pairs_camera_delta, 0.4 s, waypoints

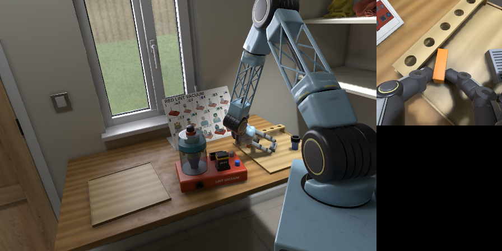R 319 83 1363, 41 35 84, 85 20 -49, 17, tips 0 -21 176, 30 124 157, 0 19 178, -30 122 160. Base. Camera 699, -10 -91 -40

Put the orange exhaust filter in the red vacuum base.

position x=+0 y=+2 z=-2 rotation rx=-0.1 ry=+0.0 rz=+0.0 grip=-17 thumb thumb_x=+0 thumb_y=+12 thumb_z=-5 index index_x=+0 index_y=-13 index_z=+10 middle middle_x=+0 middle_y=-17 middle_z=-7 ring ring_x=+0 ring_y=-11 ring_z=+8 | base forward=+0 left=+0 turn_left=+0.0
